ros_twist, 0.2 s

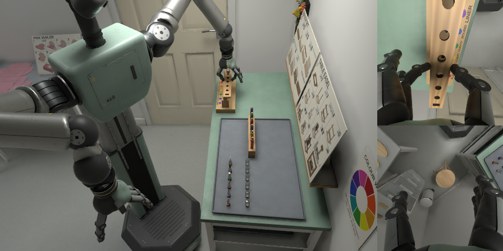R 489 -272 424, 0 0 -100, 0 100 0, 126, tips 0 -75 145, 23 74 147, 0 74 147, -23 74 147. L 43 682 134, 0 1 -100, -77 -63 -1, 37, tips 0 29 145, 23 -78 145, 0 -25 146, -23 -78 145. Base. Camera 932 -333 1114, -57 43 -70, 69 71 -12

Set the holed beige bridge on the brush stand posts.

right_twist: {linear: {x: 0.000, y: 0.000, z: 0.000}, angular: {x: 0.00, y: 0.00, z: 0.00}}
right_gripper: {position: 0.126}
right_thumb: {thumb_x: 0.000, thumb_y: 0.000, thumb_z: 0.000}
right_index: {index_x: 0.000, index_y: 0.000, index_z: 0.000}
right_middle: {middle_x: 0.000, middle_y: 0.000, middle_z: 0.000}
right_ring: {ring_x: 0.000, ring_y: 0.000, ring_z: 0.000}
left_twist: {linear: {x: 0.000, y: -0.001, z: -0.002}, angular: {x: 0.01, y: -0.01, z: 0.00}}
left_gripper: {position: 0.022}
left_thumb: {thumb_x: 0.000, thumb_y: 0.000, thumb_z: 0.000}
left_index: {index_x: 0.000, index_y: 0.000, index_z: 0.000}
left_middle: {middle_x: 0.000, middle_y: 0.000, middle_z: 0.000}
left_ring: {ring_x: 0.000, ring_y: 0.000, ring_z: 0.000}
cmd_vel: {linear: {x: 0.000, y: 0.000}, angular: {z: 0.00}}
